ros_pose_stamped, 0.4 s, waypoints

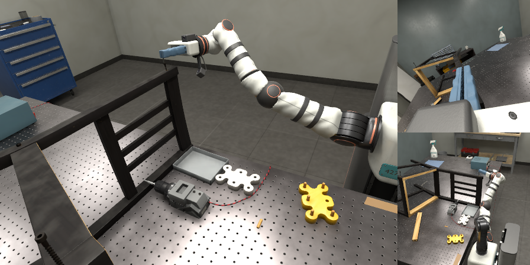R 247 -706 378, 93 -35 9, -33 -93 -16, 3. Camera 876 -182 627, -68 -47 -56, -51 86 -10
pose: {position: {x: 0.2466, y: -0.7062, z: 0.3781}, orientation: {x: 0.654, y: -0.172, z: 0.733, w: 0.073}}
gripper: {position: 0.0028}

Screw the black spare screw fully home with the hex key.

pose: {position: {x: 0.2475, y: -0.7052, z: 0.3772}, orientation: {x: 0.655, y: -0.173, z: 0.732, w: 0.075}}
gripper: {position: 0.0000}
